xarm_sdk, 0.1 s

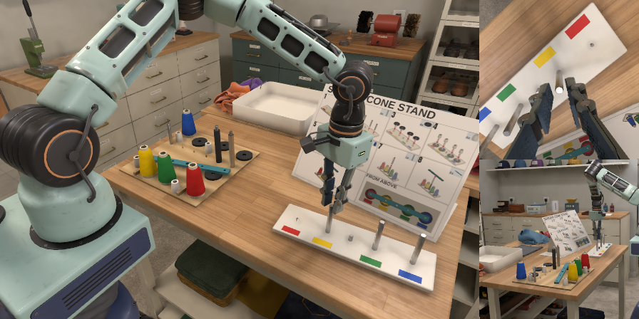R 438 -315 116, 1 0 -100, 37 93 0, 22. Base. Camera -137 -479 597, 67 50 -54, 58 -81 -3
arm.set_servo_cartesian([437.5, -314.8, 115.8, 179.9, 0.3, 158.1])
arm.set_gripper_position(134)
base.move(0.0, 0.0, 0.0)

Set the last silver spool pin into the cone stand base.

arm.set_servo_cartesian([439.4, -303.8, 162.8, 179.9, 0.3, 183.1])
arm.set_gripper_position(183)
base.move(0.0, -0.1, 0.0)
